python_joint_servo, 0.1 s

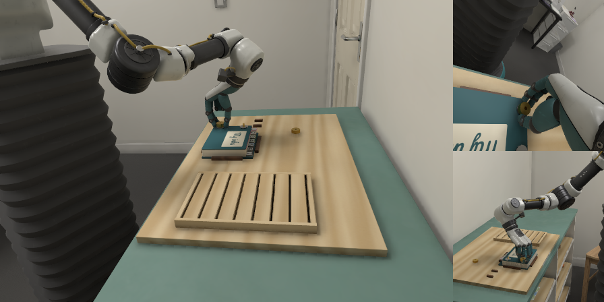R joints 6 41 88 78 -99 -95, 347 -376 63, 1 0 -100, -13 99 0, 21, tips 16 26 125, 24 62 126, 6 60 126, -10 40 66, -21 40 59. Torso joints 449. Base. Camera -333 -1018 404, 67 61 -43, 64 -76 -9
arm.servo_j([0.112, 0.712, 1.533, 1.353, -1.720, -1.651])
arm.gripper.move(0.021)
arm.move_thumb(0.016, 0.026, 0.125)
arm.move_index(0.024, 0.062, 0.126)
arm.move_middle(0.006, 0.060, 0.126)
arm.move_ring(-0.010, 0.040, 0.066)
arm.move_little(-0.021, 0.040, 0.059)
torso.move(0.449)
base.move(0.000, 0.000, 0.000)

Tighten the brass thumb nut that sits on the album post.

arm.servo_j([0.097, 0.721, 1.545, 1.357, -1.690, -1.609])
arm.gripper.move(0.005)
arm.move_thumb(0.016, 0.034, 0.123)
arm.move_index(0.023, 0.060, 0.125)
arm.move_middle(0.006, 0.058, 0.125)
arm.move_little(-0.021, 0.040, 0.060)
